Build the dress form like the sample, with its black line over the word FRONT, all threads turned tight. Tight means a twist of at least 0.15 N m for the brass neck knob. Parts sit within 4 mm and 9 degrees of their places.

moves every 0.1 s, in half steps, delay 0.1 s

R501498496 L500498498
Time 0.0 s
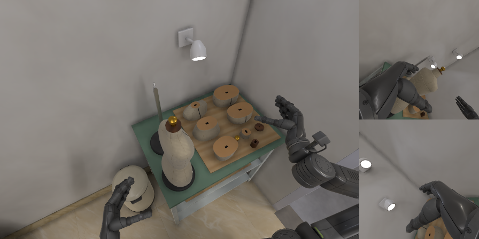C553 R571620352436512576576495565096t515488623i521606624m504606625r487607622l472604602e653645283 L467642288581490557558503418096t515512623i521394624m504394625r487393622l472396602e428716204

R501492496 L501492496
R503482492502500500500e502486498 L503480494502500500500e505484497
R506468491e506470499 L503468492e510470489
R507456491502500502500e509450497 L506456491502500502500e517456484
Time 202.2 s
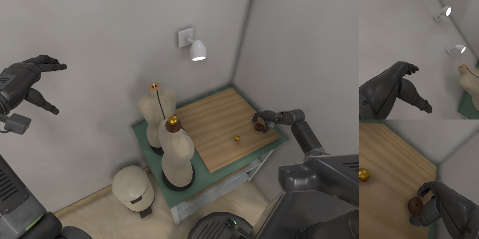C553 R608722406494600500456497590066t515506625i524587625m506587625r490540566l479540560e644686311 L420580339509582557487557419096t515512623i521394624m504394625r487393622l472396602e443610250

R500500498
hold
R500498498
Rt500502500i500496500m500497500
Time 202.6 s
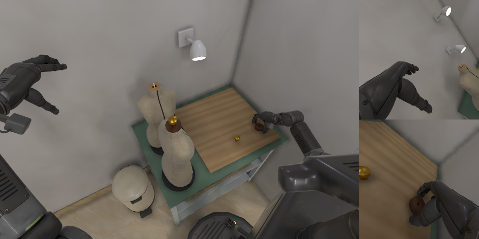C553 R608723406494600501456497590066t515506625i524587625m506587625r490540566l479540560e644687311 L420580339509582557487557419096t515512623i521394624m504394625r487393622l472396602e443610250

Rt500508500i500491500m500492500
Rt500511500i500487500m500488500
Rt500511500i500495500m500490500
Rt500503500i500495500m500495500
Ri500499500m500499500
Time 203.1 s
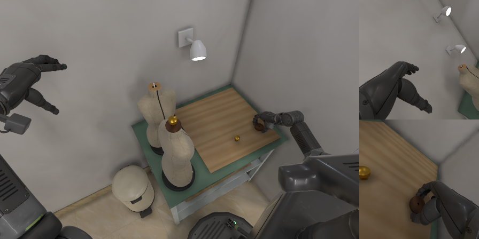C553 R608723406494600501456497590047t515515625i524577625m506577625r490540566l479540560e644687311 L420580339509582557487557419096t515512623i521394624m504394625r487393622l472396602e443610250

Rt500506499i499496500m500497499r500500499l500500499
Rt501513498i499494499m500494498r500500497l500500497
Rt501515497i499493499m500493498
Rt501516497i500491499m500491498r500500497
Rm500490498r500500497l501501498
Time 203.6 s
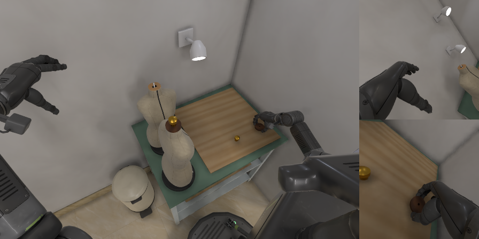C553 R608723406494600501456497590043t515517624i523574625m506576625r490540564l479540557e644687311 L420580339509582557487557419096t515512623i521394624m504394625r487393622l472396602e443610250

Rt500515498l501501498
Rr500500497l501501498
Rr500500497l500500498
Rt501514498i499494499m500492499l500500498
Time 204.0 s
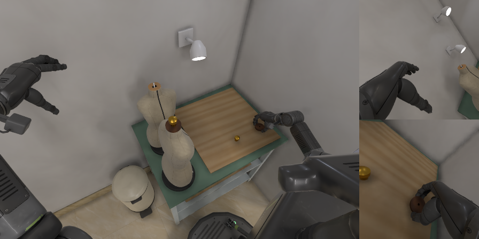C553 R608723406494600501456497590042t515517624i524573625m507575625r490540561l479541555e644687311 L420580339509582557487557419096t515512623i521394624m504394625r487393622l472396602e443610250

R498494498t501512498i499496499m500494499r500501497l500500498
R500478498t501511498l500501498
R500462500
R500454500t501510499r499501499l500501499
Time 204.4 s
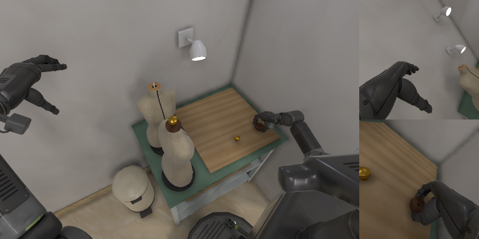C553 R608722406494600501456497590043t515516624i524573625m507575626r490541557l479541552e644687311 L420580339509582557487557419096t515512623i521394624m504394625r487393622l472396602e443610250

R498460498t501512498
R498476498r500501499
R500490498t501513498r500502499l500500499
Ri499495499m499493498
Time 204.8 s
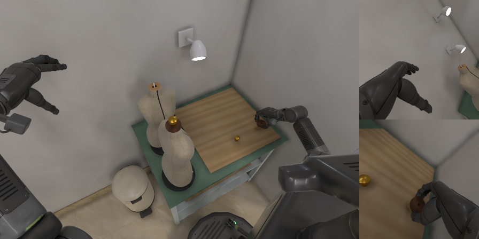C553 R608715406494600501456497590043t515516624i524573625m507575626r490542556l478542551e646685313 L420580339509582557487557419096t515512623i521394624m504394625r487393622l472396602e443610250

hold
R496494498
R480480497500494500500m500493498
R458462493500488500500t501514498
